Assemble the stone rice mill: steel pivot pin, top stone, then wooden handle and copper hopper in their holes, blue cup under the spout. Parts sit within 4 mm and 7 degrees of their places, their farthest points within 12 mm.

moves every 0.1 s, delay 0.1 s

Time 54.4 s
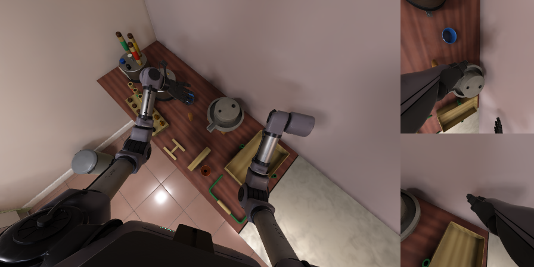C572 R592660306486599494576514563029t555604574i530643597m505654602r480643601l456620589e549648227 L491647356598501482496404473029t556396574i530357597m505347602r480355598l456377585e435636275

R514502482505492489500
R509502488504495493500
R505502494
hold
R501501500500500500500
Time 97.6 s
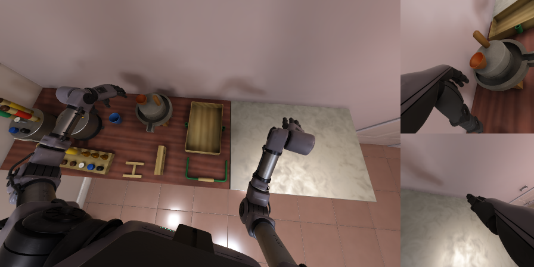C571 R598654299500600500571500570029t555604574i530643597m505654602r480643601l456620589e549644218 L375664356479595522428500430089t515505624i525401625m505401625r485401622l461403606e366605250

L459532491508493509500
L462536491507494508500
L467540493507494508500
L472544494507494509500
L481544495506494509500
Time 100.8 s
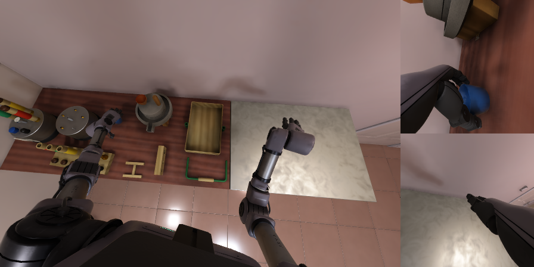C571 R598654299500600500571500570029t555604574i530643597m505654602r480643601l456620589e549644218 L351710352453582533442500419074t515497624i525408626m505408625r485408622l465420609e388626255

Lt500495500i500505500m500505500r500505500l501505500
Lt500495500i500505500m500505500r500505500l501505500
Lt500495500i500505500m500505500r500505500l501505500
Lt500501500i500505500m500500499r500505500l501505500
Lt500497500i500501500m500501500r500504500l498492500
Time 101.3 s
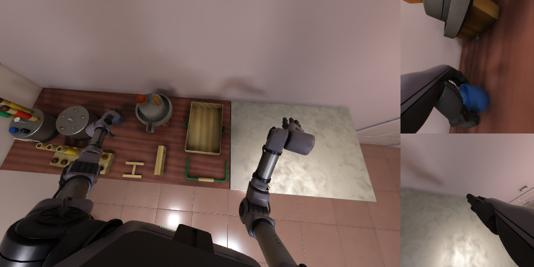C571 R598654299500600500571500570029t555604574i530643597m505654602r480643601l456620589e549644218 L351710352453582533442500419065t515494624i524415625m505413625r486416622l467428609e388626255

Lt501490500i500503500m500502500l498491500
Lt501484499i500505500m500504500
Lt501484499i500506500r500502500
Lt500484499i499508500m500506499
Ll500501500
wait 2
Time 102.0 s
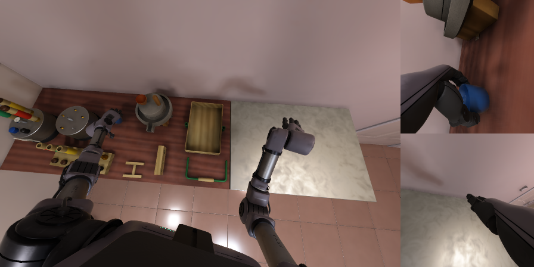C571 R598654299500600500571500570029t555604574i530643597m505654602r480643601l456620589e549644218 L351710352453582533442500419062t515491624i524415626m505413625r486417622l465419609e388626255

L500493500
L501486498500501500500
L504479488500507500500
L511475478500513500500
L519479469500517500500
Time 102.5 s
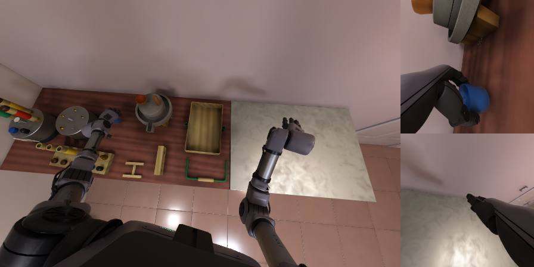C571 R598654299500600500571500570029t555604574i530643597m505654602r480643601l456620589e549644218 L353702347456582537434499425062t515491624i524415626m505413625r486417622l465420609e379623244

L526486465500519500500
L530493464500520499500
L531498464500520499500
L531502466500519499500
L533504466500520499500
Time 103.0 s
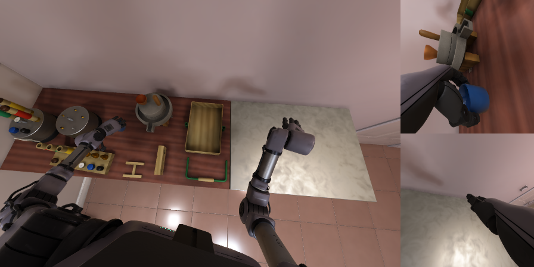C571 R598654299500600500571500570029t555604574i530643597m505654602r480643601l456620589e549644218 L367698330470582549414499449062t515491624i524415626m505413625r486417622l465420609e366611231

L533505468500520499500
L533506470500520500500
L535508472500520500500
L537509473499520499500
L538509477499520499500
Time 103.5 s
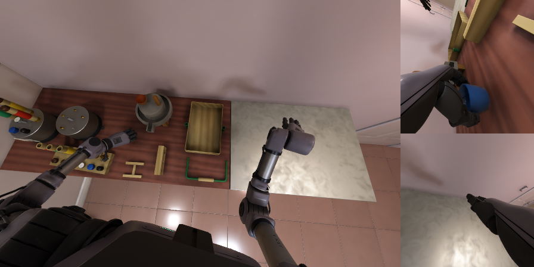C571 R598654299500600500571500570029t555604574i530643597m505654602r480643601l456620589e549644218 L387702313492582557401500486062t515491624i524415626m505413625r486417622l465420609e362605226

L539509482500520500500
L542509491500520500500
L543509501500519500500
L539506514500519500500
L532504523499517500500
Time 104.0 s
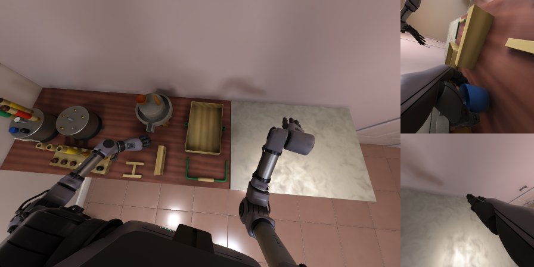C571 R598654299500600500571500570029t555604574i530643597m505654602r480643601l456620589e549644218 L408707309510582557402499519062t515491624i524415626m505413625r486417622l465420609e369616223

L522502523499512500500
L514501517500508500500
L507501510
L503500506
L501500502
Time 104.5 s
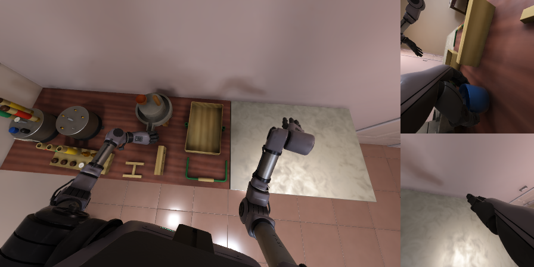C571 R598654299500600500571500570029t555604574i530643597m505654602r480643601l456620589e549644218 L417708318520582554406499535062t515491624i524415626m505413625r486417622l465420609e382628232

L500500501
hold
hold
hold
L500500503
L500500506
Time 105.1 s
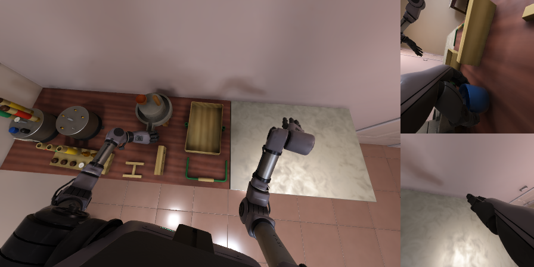C571 R598654299500600500571500570029t555604574i530643597m505654602r480643601l456620589e549644218 L417708318520582554406499535062t515491624i524415626m505413625r486417622l465420609e382628232

L500500507
L500500505
L500502503
L500504501
L500505500
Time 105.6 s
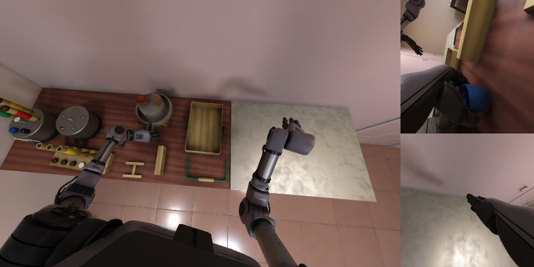C571 R598654299500600500571500570029t555604574i530643597m505654602r480643601l456620589e549644218 L417709320520582554406499535062t515491624i524415626m505413625r486417622l465420609e384629235

L500505500
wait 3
Lt501492500i500504500m500503500r500501500
Lt501500500i500500501m500501500r500501500
Lt500501500i500499500m500499500r500499500l500499500
Lm500499500
Lt499500500i500499500m500499500r500498500l500498500
Lt500501500i500498500m500498500r500498500l500498500
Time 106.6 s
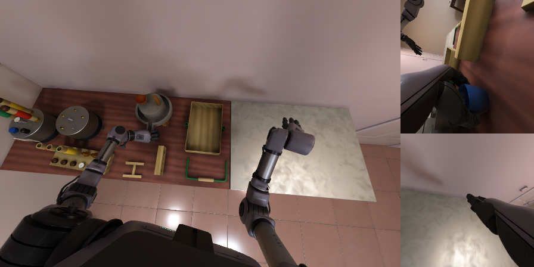C571 R598654299500600500571500570029t555604574i530643597m505654602r480643601l456620589e549644218 L417710320520582554406499535067t514494624i524413626m505411625r486415622l465418609e385630235

Lt500505500i500495500m500495500r500495500l499495500
Lt501508500i501492500m500492500r499490500l498493499
Lt501510500i501490500m500490500r499488500l498490498
Lt500510500i501490500m500490500r499489500l498490497
Lt500506500i501495500m500495500
Ll499495498
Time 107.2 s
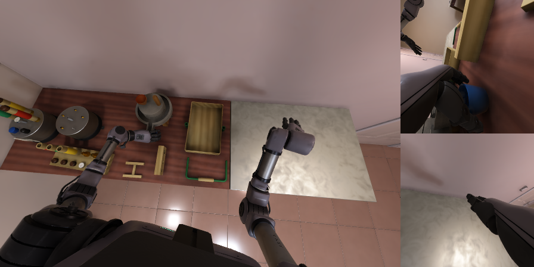C571 R598654299500600500571500570029t555604574i530643597m505654602r480643601l456620589e549644218 L417710320520582554406499535094t515507624i525399626m505398625r484400622l462404606e385630235

L500497499
L500491498
L497482493
L493472484
L490466476
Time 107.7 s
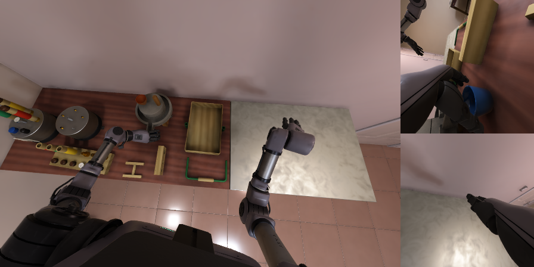C571 R598654299500600500571500570029t555604574i530643597m505654602r480643601l456620589e549644218 L416703317519582554406499535093t515507624i525399626m505398625r484399622l461402605e378624231

L490463473
L492466475
L494472480
L496479485
L497487491
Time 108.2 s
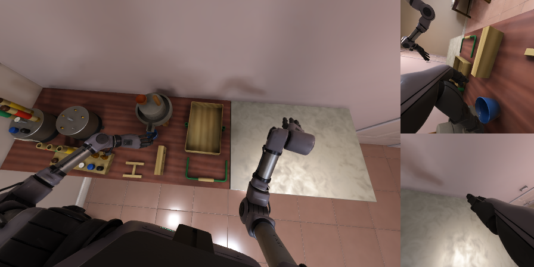C571 R598654299500600500571500570029t555604574i530643597m505654602r480643601l456620589e549644218 L412688306519582554406499535093t515507624i525399626m505398625r484399622l461402605e360601229

L499495496
hold
hold
hold
hold
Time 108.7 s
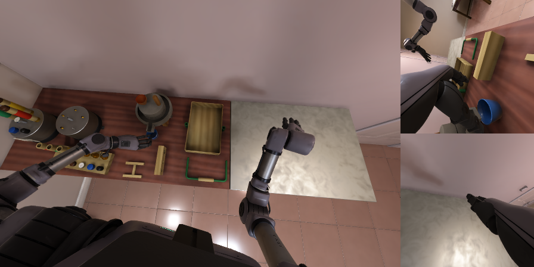C571 R598654299500600500571500570029t555604574i530643597m505654602r480643601l456620589e549644218 L412686304520582554406499535093t515507624i525399626m505398625r484399622l461402605e356592233

hold
hold
hold
hold
hold
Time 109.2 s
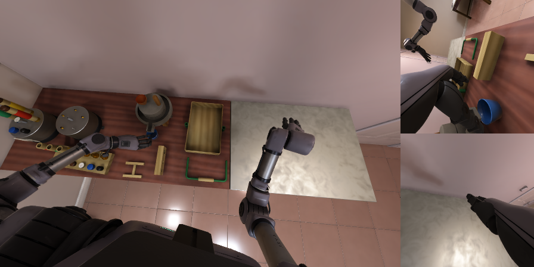C571 R598654299500600500571500570029t555604574i530643597m505654602r480643601l456620589e549644218 L412686304520582554406499535093t515507624i525399626m505398625r484399622l461402605e356592233

done
